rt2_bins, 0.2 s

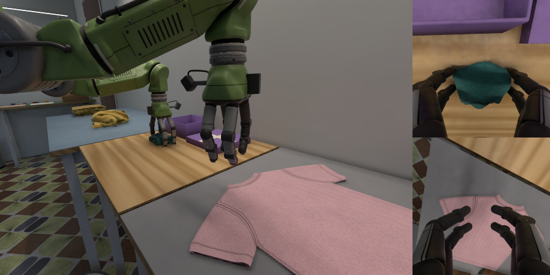R 459 -346 111, 0 0 -100, 86 52 0, 36, tips 18 -26 146, 18 26 147, -18 26 146, -18 -26 146. L 504 128 16, 0 0 -100, 5 -100 0, 99, tips 18 58 147, 18 -57 146, -18 -57 147, -18 58 147. Base. Camera 242 -617 241, 51 81 -28, 84 -54 -4

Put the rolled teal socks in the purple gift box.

0 128 128 128 128 128 128 183 128 128 128 128 128 128 128 128 128 128 128 128 128 128 128 128 128 128 74 128 122 128 128 133 128 128 133 128 128 124 128 128 128 128
